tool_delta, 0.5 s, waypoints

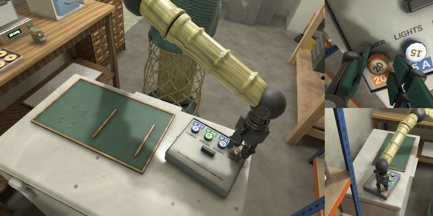R 305 615 389, 0 100 0, -29 0 96, 38. Base. Camera 694, 5 73 68, 100 -7 0

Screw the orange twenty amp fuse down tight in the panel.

R500500500500500384501 B500500500
